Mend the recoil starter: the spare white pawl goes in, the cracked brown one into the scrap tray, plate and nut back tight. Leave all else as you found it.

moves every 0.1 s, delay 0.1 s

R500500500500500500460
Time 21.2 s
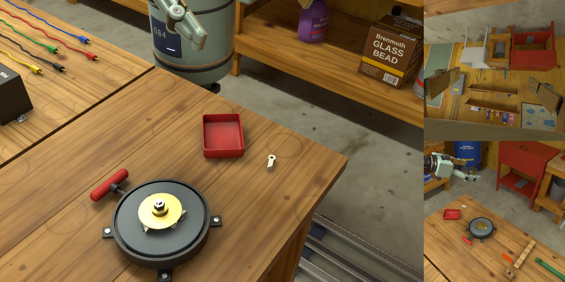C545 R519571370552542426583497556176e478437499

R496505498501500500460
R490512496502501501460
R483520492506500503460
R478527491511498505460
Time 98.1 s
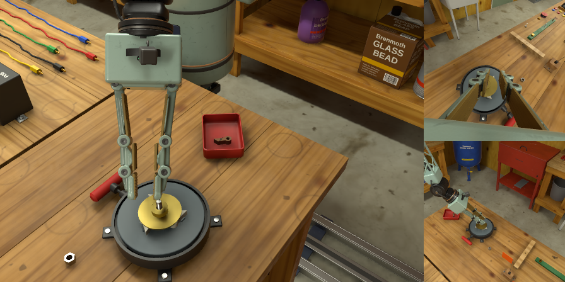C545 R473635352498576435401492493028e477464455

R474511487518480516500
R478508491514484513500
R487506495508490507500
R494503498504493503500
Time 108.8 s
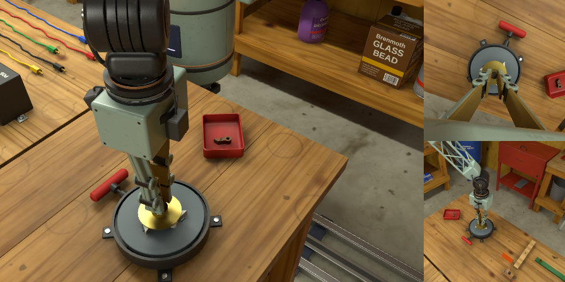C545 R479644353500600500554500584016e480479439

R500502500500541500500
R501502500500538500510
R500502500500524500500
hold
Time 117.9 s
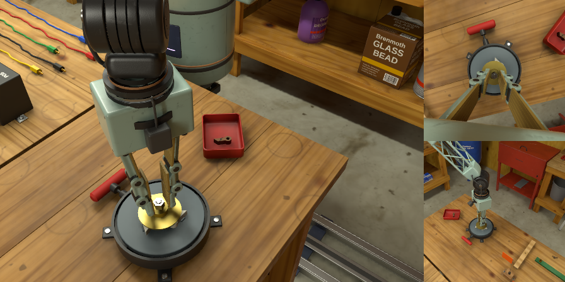C545 R479644353500600500589500546026e480479439

hold
hold
R500500500500483500500
R500500500500465500500
R500500500500459500500
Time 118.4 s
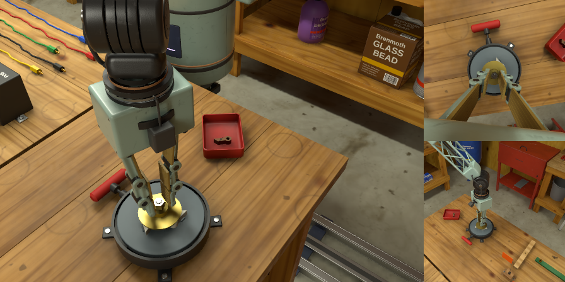C545 R479644353500600500579500561026e480479439

R500500500500459500500
R500500500500460500500
R500500500500460500500
R500500500500459500500
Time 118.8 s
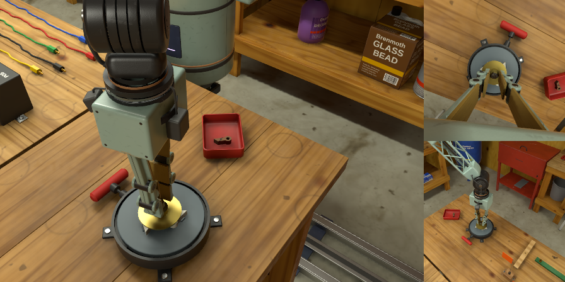C545 R479644353500600500522500598026e480479439

R500500500500459500500
R500500500500460500500
R500500500500460500500
R500500500500460500500
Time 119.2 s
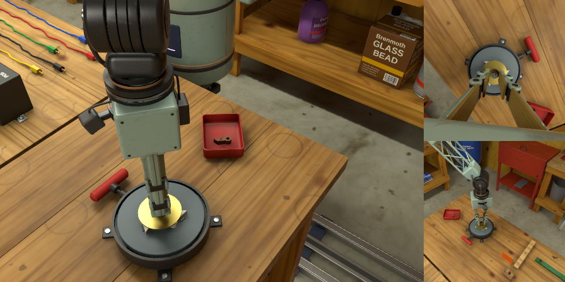C545 R479644353500600500461500592026e480479439

R500500500500460500500
R500500500500459500500
R500500500500459500500
R500500500500460500500
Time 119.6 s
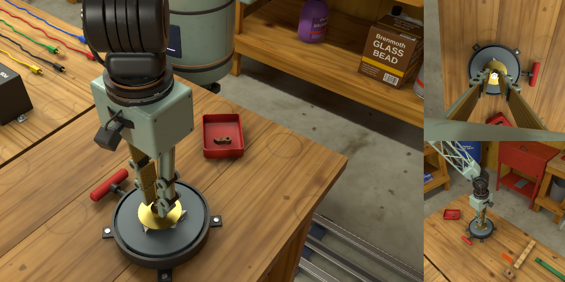C545 R479644353500600500419500558026e480479439

R500500500500460500500
R500500500500460500500
R500500500500460500500
R500500500500459500500
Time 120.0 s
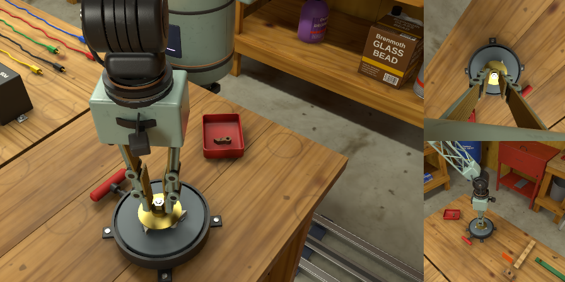C545 R479644353500600500400500501026e480479439

R500500500500459500500
R500500500500460500500
R500500500500460501500
R500500500500460501500
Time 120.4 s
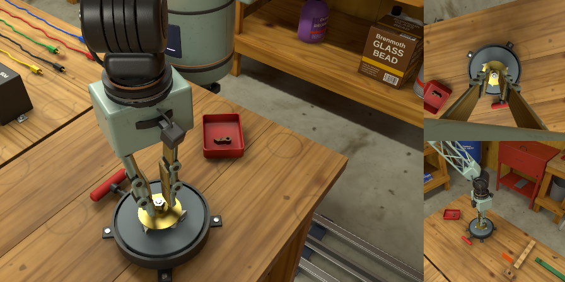C545 R479644353500600500418500442026e479479439

R500500500500459500500
R500500500500459500500
R500500500500460500500
R501500500500460500500
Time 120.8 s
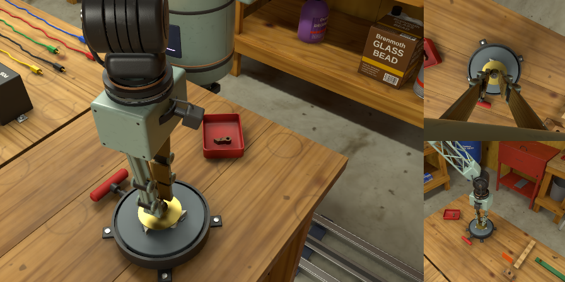C545 R479644353500600500467500405026e480479439

R500500500500460500500
R500500500500460500500
R500500500500460500500
R500500500500460500500
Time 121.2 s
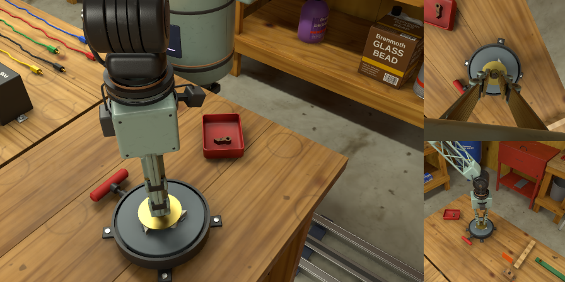C545 R479644353500600500528500404026e480479439

R500500500500459500500
R500500500500459500500
R500500500500465500500
R500500500500481500500
